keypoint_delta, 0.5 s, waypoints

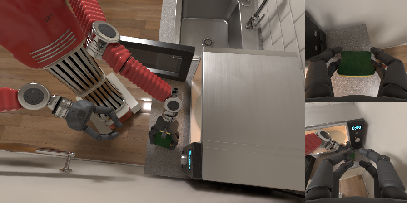R -145 543 94, 80 53 -28, -34 0 -94, 14, tips 18 -15 146, 18 15 146, -18 15 147, -18 -15 146. L 9 794 78, -19 80 -57, -95 0 31, 69, tips 18 43 147, 18 -43 146, -18 -42 147, -18 43 147. Camera 867, -4 94 33, 100 4 0

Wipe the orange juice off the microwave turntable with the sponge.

R500500500501500505498500496t500500500i500500500m500501500r500500500 L475550471503456441518456462t500500500i500500500m500507499r500492500
